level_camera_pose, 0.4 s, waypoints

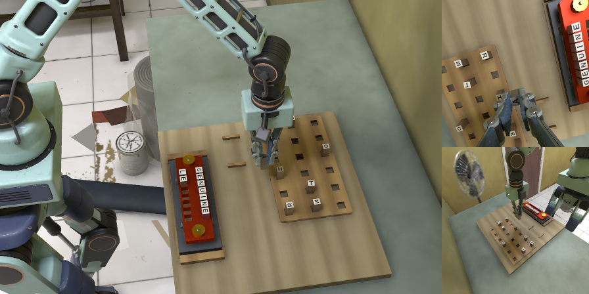R 89 1031 799, 2 100 0, -99 2 -12, 14. Base. Camera 1162, 0 78 62, 100 0 0
R522758450502600500401502488014 B500500500

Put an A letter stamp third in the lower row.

R485758441501600500401501487000
